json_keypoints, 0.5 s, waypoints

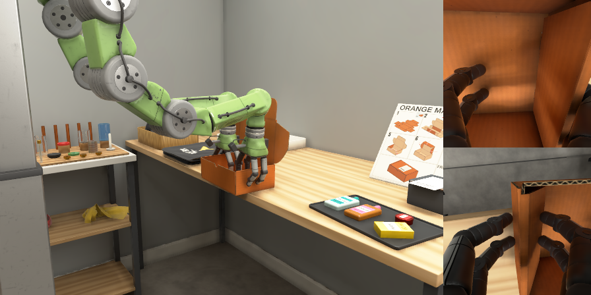R 545 -107 863, 1 12 -99, 6 99 12, 33, tips 18 -13 146, 18 37 147, -18 37 147, -18 -10 147. L 581 88 841, 1 8 -100, 5 100 8, 80, tips 18 48 146, 18 -48 146, -18 -48 147, -18 48 146. Base. Camera -162 -1004 1211, 54 82 -21, 83 -55 -1
{"right": {"points": [543.9, -121.2, 982.0, 544.0, -133.4, 859.7, 546.9, -80.4, 866.0], "thumb": [18.1, -12.6, 146.3], "index": [18.4, 36.8, 147.1], "middle": [-18.4, 36.9, 146.8], "ring": [-18.4, -10.3, 146.9]}, "left": {"points": [579.9, 78.2, 960.9, 583.7, 137.3, 845.2, 578.3, 37.9, 837.4], "thumb": [18.2, 47.7, 145.9], "index": [18.4, -48.1, 146.4], "middle": [-18.4, -47.7, 146.6], "ring": [-18.4, 48.2, 146.3]}, "base": [0.0, 0.0, 0.000]}

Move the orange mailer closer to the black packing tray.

{"right": {"points": [545.2, -121.2, 980.5, 545.6, -117.5, 860.2, 546.8, -97.7, 862.4], "thumb": [18.5, 14.5, 131.0], "index": [18.4, -5.9, 131.2], "middle": [-18.4, -5.8, 131.2], "ring": [-18.4, 27.2, 121.2]}, "left": {"points": [578.3, 75.8, 950.4, 581.0, 136.5, 836.0, 575.8, 39.8, 826.1], "thumb": [18.2, 46.8, 146.9], "index": [18.4, -46.3, 147.6], "middle": [-18.4, -48.7, 146.6], "ring": [-18.4, 45.0, 147.3]}, "base": [0.0, 0.1, 0.000]}
